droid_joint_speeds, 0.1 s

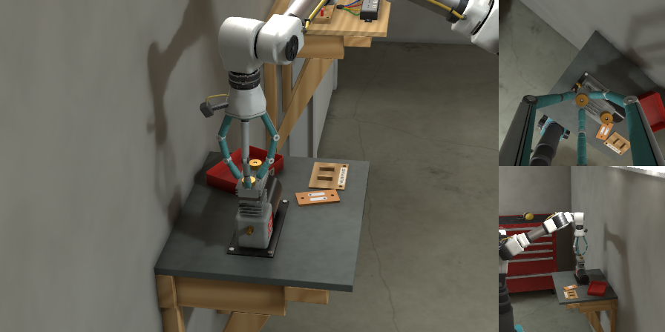R joints 123 11 -113 83 119 -78 155, 640 29 983, 0 0 -100, -2 -100 0, 35, tips 0 -24 200, 21 12 199, -21 12 199. Torso joints 279. Base. Camera 567 1456 1832, 4 -87 -50, -100 -3 -4

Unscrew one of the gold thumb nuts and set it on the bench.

[-0.02, 0.00, -0.01, 0.02, -0.02, 0.03, 0.02, 0.85, 0.000, 0.014, 0.000, 0.000, 0.000, 0.000, 0.000, 0.000, 0.000, 0.000, 0.000, 0.000, 0.00]
